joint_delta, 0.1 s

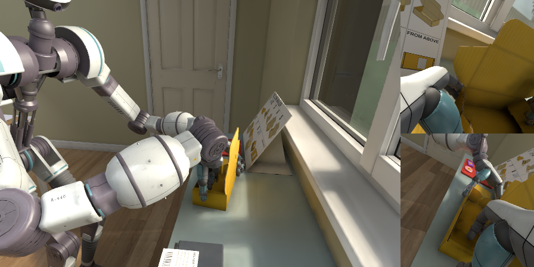R joints 77 30 -52 94 76 -81 -38, 711 -38 863, -1 -10 -99, 6 99 -10, 30, tips 22 24 151, 23 93 152, 9 55 82. L joints 38 35 -15 104 67 -47 35, 726 159 837, 5 -82 -57, -100 -6 0, 112, tips 15 9 152, 30 -123 154, 7 -123 154. Torso joints 450. Base. Camera 858 -682 1346, -24 89 -39, 96 27 1

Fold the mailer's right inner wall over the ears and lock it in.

R500500500500499499500507t500495501i499504501m500500504 L499500500502495502501484t500496501i500502501m500501500 B500500500
